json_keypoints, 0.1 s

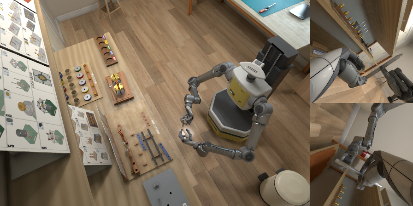R 647 1 513, 94 34 -9, -34 94 2, 1, tips 18 39 122, 19 63 123, 7 48 69, -11 46 61. L 654 47 449, -26 -97 3, -97 26 2, 27, tips 15 -30 133, 25 -73 135, 7 -75 135, -10 -43 71. Base. Camera 1047 618 2061, -15 -50 -85, -91 41 -8
{"right": {"points": [534.5, -38.9, 523.5, 650.6, -8.5, 512.5, 643.6, 11.1, 512.9], "thumb": [17.7, 38.6, 121.9], "index": [19.1, 63.1, 122.8], "middle": [7.0, 48.1, 69.3], "ring": [-10.7, 45.6, 61.4]}, "left": {"points": [684.2, 162.6, 445.6, 630.9, 52.7, 449.5, 676.4, 40.6, 448.5], "thumb": [15.3, -30.4, 133.3], "index": [25.3, -72.8, 135.4], "middle": [6.9, -74.6, 134.9], "ring": [-10.5, -43.3, 70.5]}, "base": [0.0, 0.0, 0.000]}

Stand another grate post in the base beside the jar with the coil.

{"right": {"points": [534.5, -38.9, 523.6, 650.4, -8.1, 512.7, 643.6, 10.9, 513.0], "thumb": [17.6, 42.0, 120.7], "index": [19.8, 59.3, 121.0], "middle": [7.0, 47.6, 69.8], "ring": [-10.6, 45.2, 61.8]}, "left": {"points": [679.0, 144.3, 442.5, 627.0, 34.0, 447.9, 670.1, 22.7, 446.6], "thumb": [14.6, -30.6, 133.2], "index": [25.2, -71.9, 135.4], "middle": [6.9, -73.0, 134.9], "ring": [-10.4, -43.3, 70.6]}, "base": [-0.1, -0.1, 0.000]}
